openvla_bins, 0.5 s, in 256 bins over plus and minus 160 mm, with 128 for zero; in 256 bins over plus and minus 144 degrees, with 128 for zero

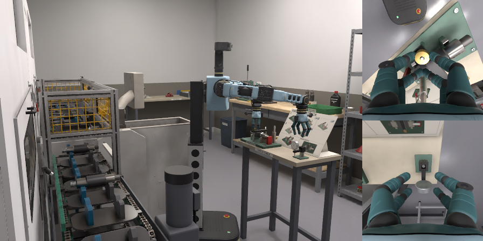R 775 85 2027, 4 98 19, 40 16 -90, 46, tips 19 -31 131, 19 31 131, -19 31 131, -19 -31 131. L 570 59 2386, 1 98 18, 29 -17 94, 21, tips 19 18 131, 19 -20 131, -19 -4 126, -19 5 127. Base. Camera 568, -1 -98 -18

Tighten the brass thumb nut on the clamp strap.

128 128 128 128 128 128 105 128 128 128 128 128 128 128 128 128 128 128 128 120 129 120 128 168 136 16 128 128 128 128 128 128 128 128 128 128 128 128 128 128 128
